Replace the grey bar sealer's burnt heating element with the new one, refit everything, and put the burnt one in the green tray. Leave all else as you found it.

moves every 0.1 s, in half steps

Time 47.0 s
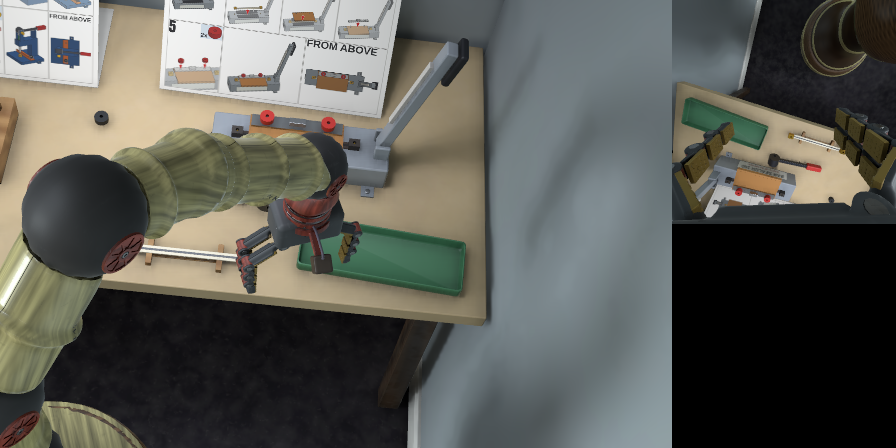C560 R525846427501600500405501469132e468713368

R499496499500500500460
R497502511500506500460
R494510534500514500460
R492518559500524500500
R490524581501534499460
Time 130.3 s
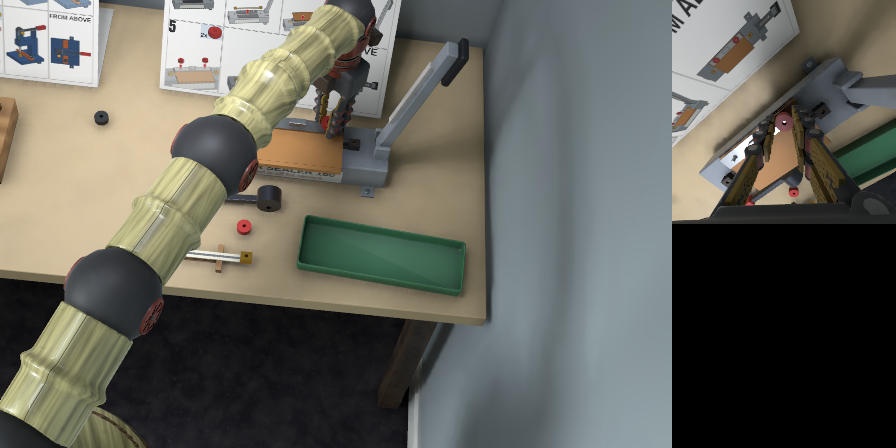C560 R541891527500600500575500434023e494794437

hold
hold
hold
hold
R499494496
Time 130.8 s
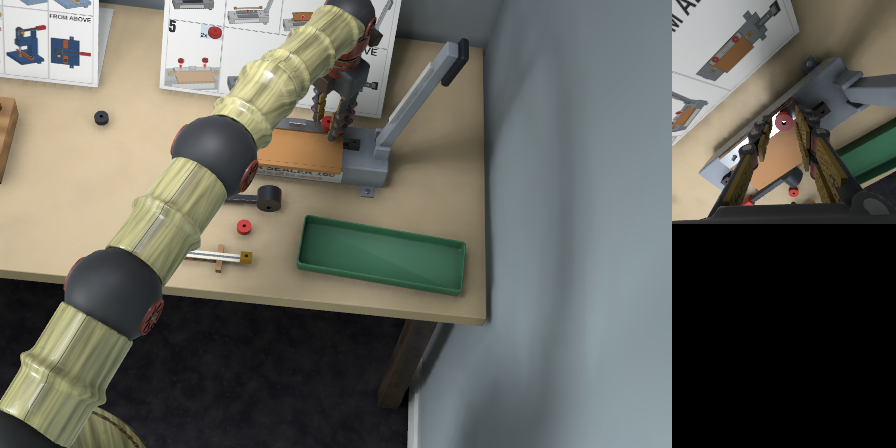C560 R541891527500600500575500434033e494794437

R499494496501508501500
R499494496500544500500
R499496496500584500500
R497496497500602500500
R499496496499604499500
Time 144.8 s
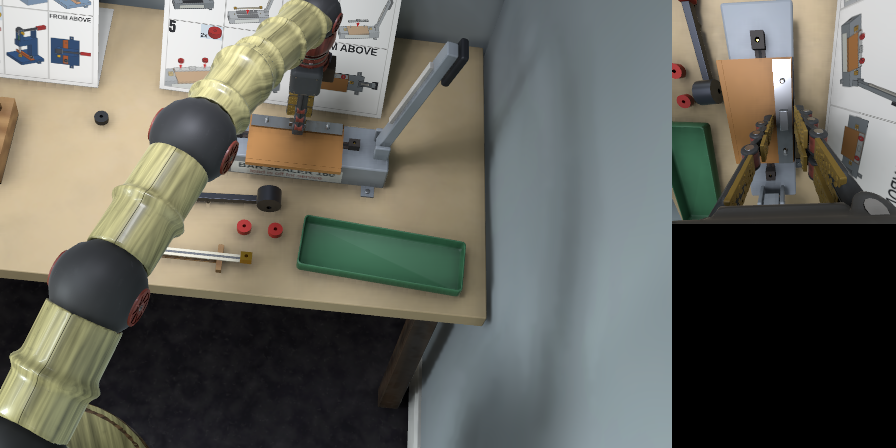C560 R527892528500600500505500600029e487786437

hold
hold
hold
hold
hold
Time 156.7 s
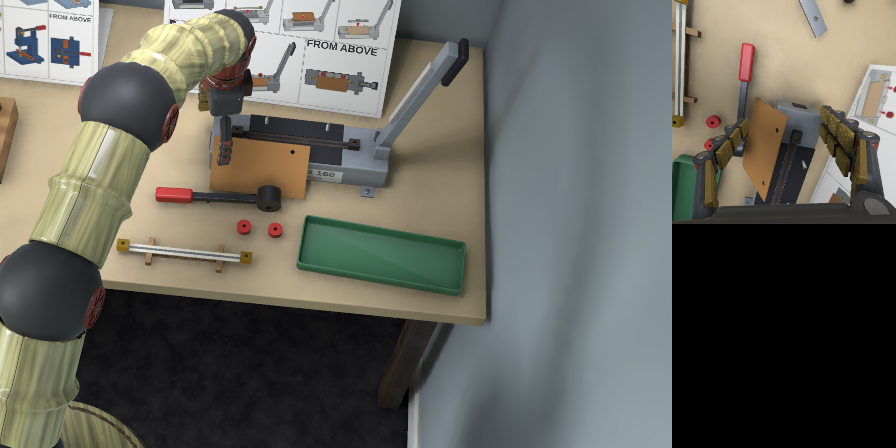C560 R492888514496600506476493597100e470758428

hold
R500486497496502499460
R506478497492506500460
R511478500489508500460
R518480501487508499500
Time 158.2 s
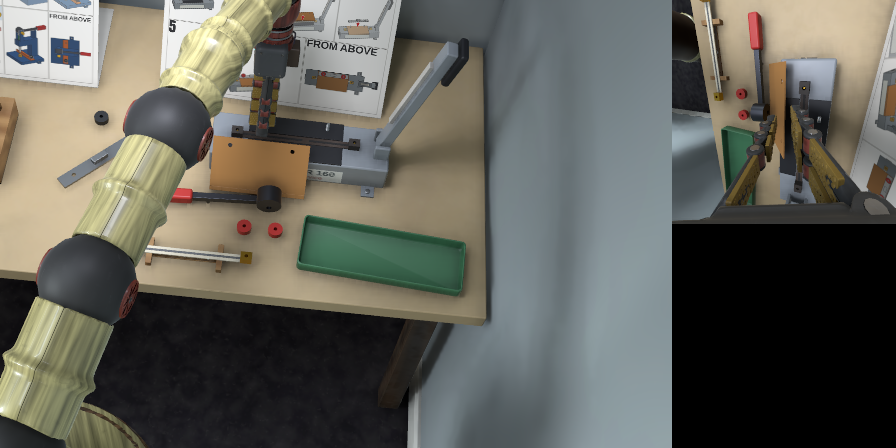C560 R512883518498595469500531595020e480790442

R517512491487508496500
R508512489492506497500
R501506487494502497500
hold
hold
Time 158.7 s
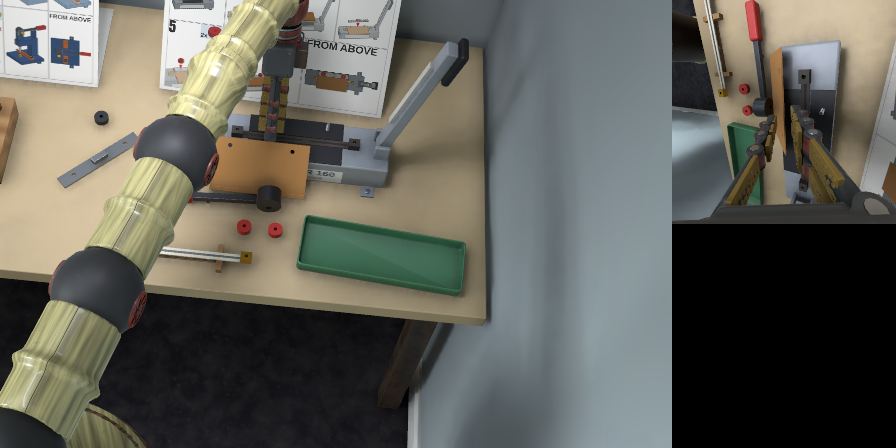C560 R515886518499592462505538592020e481807445

hold
hold
R494504486
R496512482
R496512482
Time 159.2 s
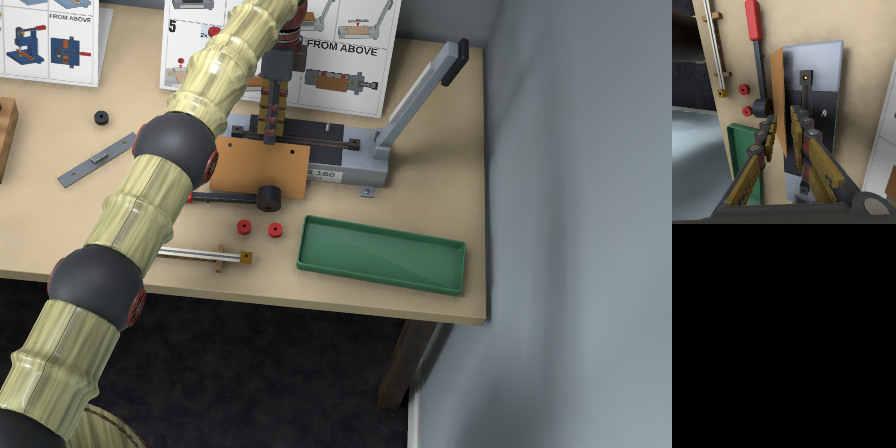C560 R515887517499592462505538592020e481805445

R497512483
R496514484
R499514484
R499506484
R497498483
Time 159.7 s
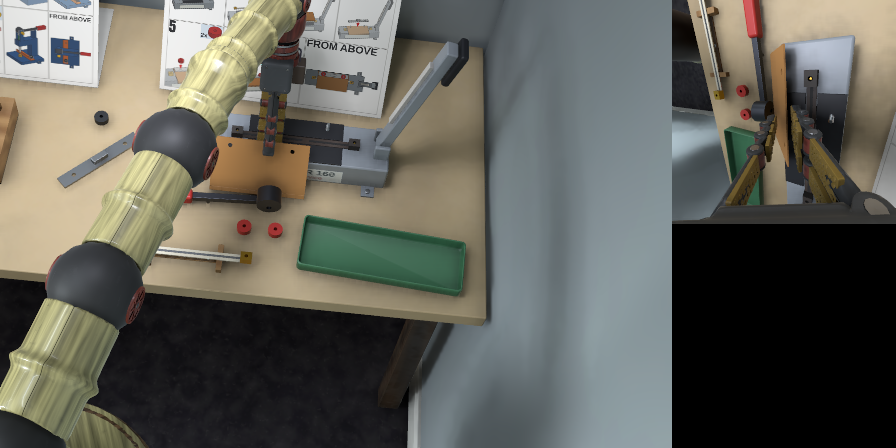C560 R515892514499592462505538592020e481801444

R497490486
R497492483
R499494484
R499494484
R497494483
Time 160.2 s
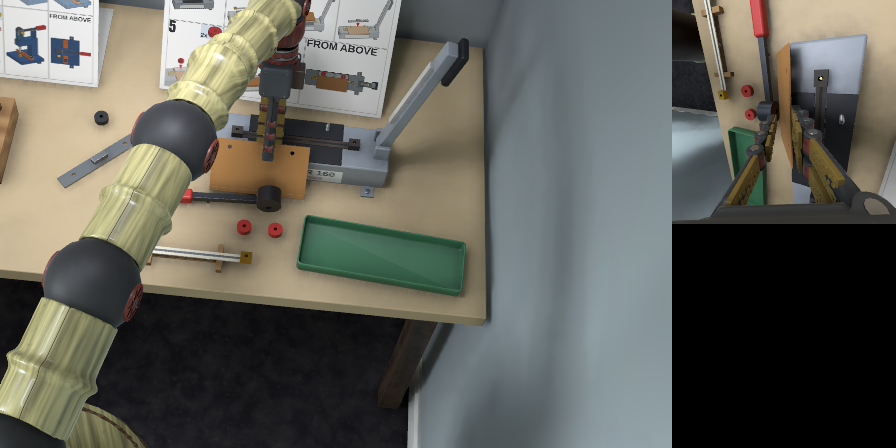C560 R514891511499593462505538592020e481795443

R496494484
R497492486
R499494484
hold
hold
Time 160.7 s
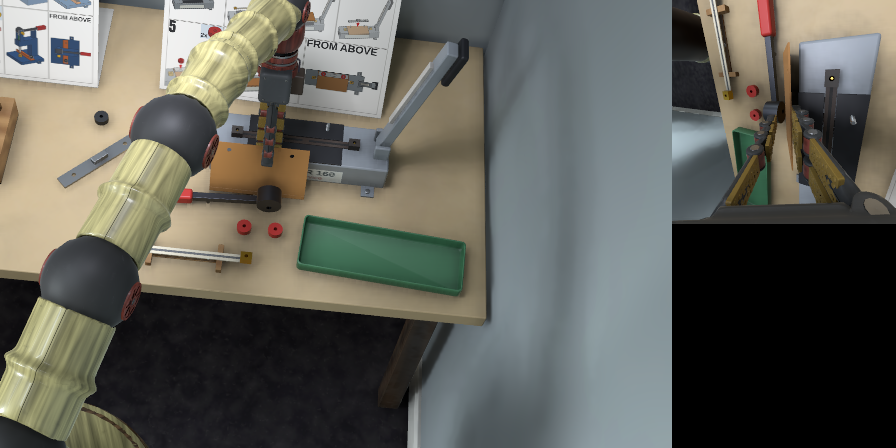C560 R514891508499593462505538592020e481790441

hold
hold
R499494496500500500480
hold
hold
hold
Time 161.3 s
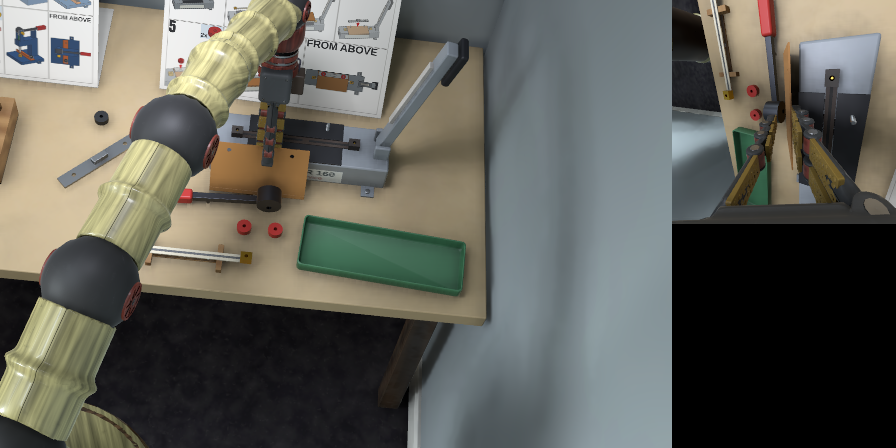C560 R514891508499592462505538592020e481790441

R497496497
hold
hold
hold
hold
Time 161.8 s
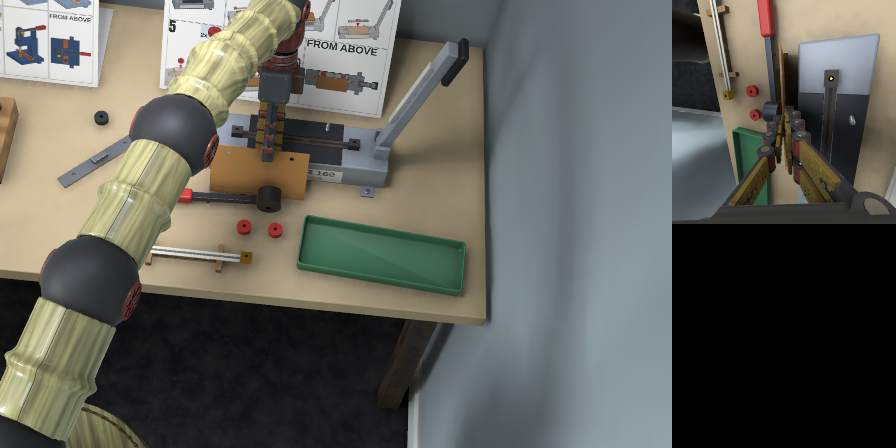C560 R514891508499593462505538592001e481790441

hold
hold
hold
hold
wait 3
R497494494
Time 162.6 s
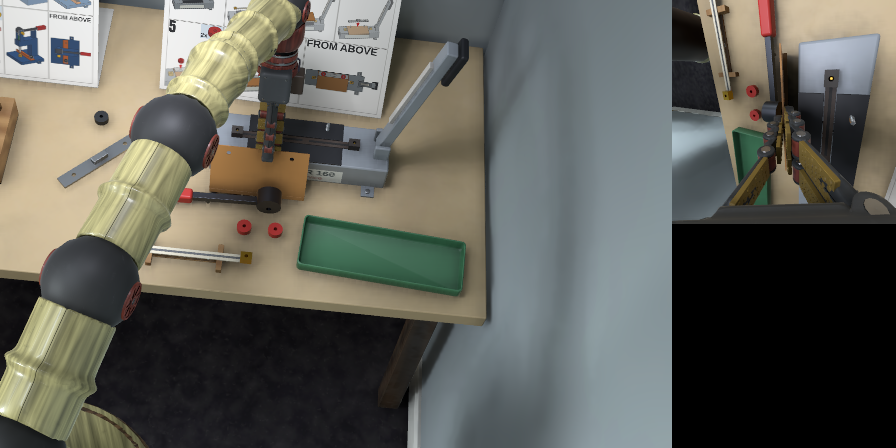C560 R514891508499593462505538592001e481790441

hold
hold
hold
R500490494
R499484493
R499474493
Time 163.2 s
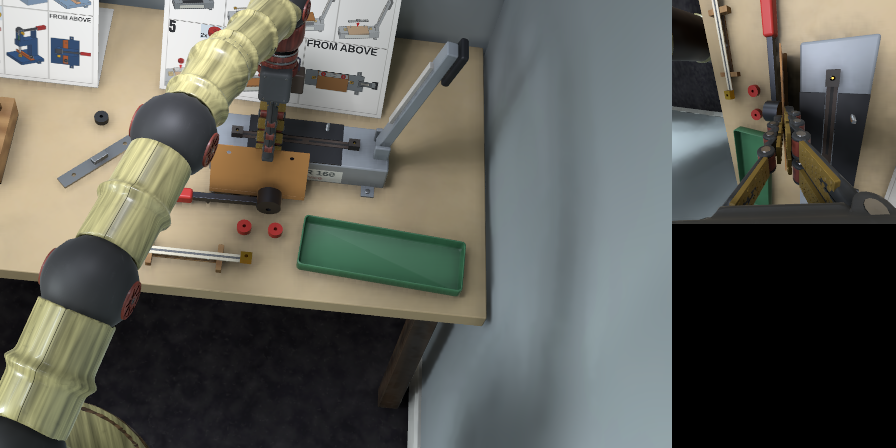C560 R514890508499593462505538592001e481788441

R497470492
R497466492
R499466493
R499478493
hold
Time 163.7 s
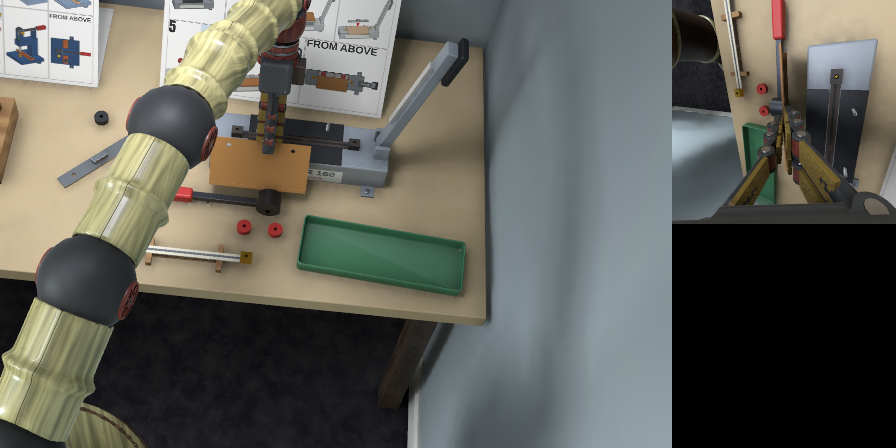C560 R514883507499593462505538593001e481783439

hold
hold
R499478496
R496460496500502500500
R487454496501504501500
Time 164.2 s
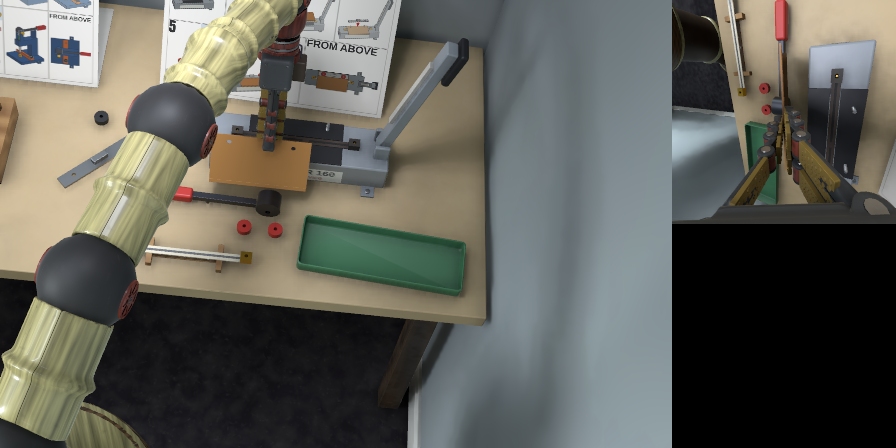C560 R514879507499593462506538592001e480781439

R470464493500508503500
R442472493497516506500
R417482490496524507500
R405488491494530509500
R402490491493534510500
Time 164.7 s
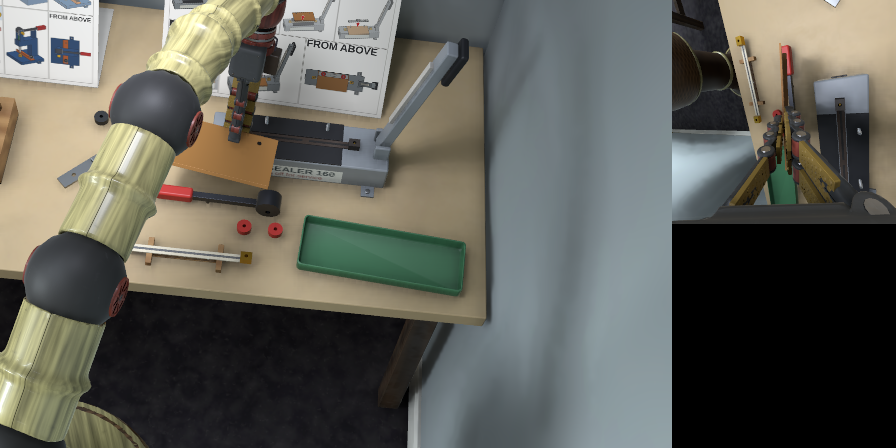C560 R497874505488591461520540589001e475773438

R407492489492534511500
R412492489490534513500
R417492490490534513500
R417492490489534511500
R417492490487532510500
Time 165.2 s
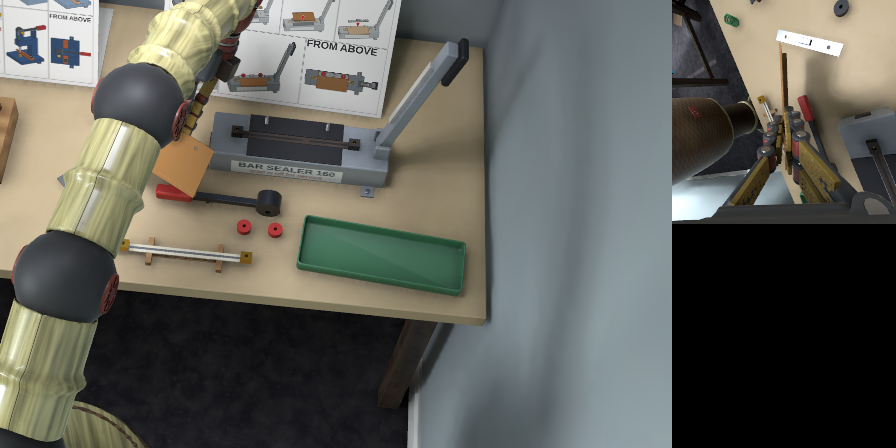C560 R474873503467586461541551575001e471770438

R418494492486532511500
R418494492486532511500
R417498490486532511500
R415510492483532511500
R418526492482530513500
